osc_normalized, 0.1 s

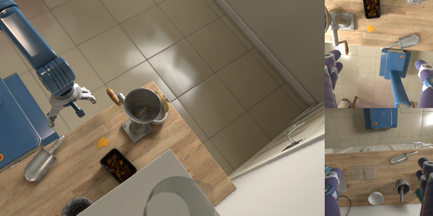R 458 -52 496, -4 0 -100, 1 100 0, 126, tips 0 -75 146, 12 74 147, -12 74 147. L 607 296 402, 3 4 -100, 3 -100 -4, 126, tips 0 73 146, 12 -72 147, -12 -72 147. Camera 982 189 1370, -21 33 -92, 60 79 15

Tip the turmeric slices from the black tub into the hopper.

[0.000, 0.000, 0.000, 0.000, 0.000, 0.000, -1.00, 0.000, 0.000, 0.000, 0.000, 0.000, 0.000, 0.000, 0.000, 0.000, 0.067, 0.016, -0.120, -0.003, -0.038, 0.004, -1.00, 0.000, 0.000, 0.000, 0.000, 0.007, 0.001, 0.000, 0.007, 0.001]
